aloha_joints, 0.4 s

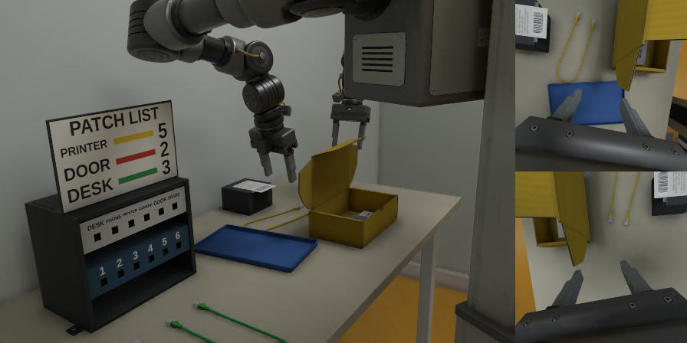R joints 88 8 -135 41 -49 46 11, 654 -199 187, -13 23 -96, 81 59 3, 68. L joints 81 28 -105 110 -59 -18 97, 475 126 187, 12 -23 -97, -93 -36 -3, 68. Torso joints 906. Base. Camera -513 625 501, 88 -39 -27, -42 -91 -4
[1.418, 0.492, -1.836, 1.915, -1.035, -0.314, 1.699, 0.62, 1.529, 0.134, -2.356, 0.714, -0.863, 0.797, 0.192, 0.62, 0.906, 0.000, 0.000, 0.000]

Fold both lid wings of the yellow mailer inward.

[1.417, 0.487, -1.835, 1.908, -1.035, -0.312, 1.699, 0.62, 1.532, 0.143, -2.341, 0.735, -0.863, 0.771, 0.197, 0.62, 0.906, 0.000, 0.000, 0.000]
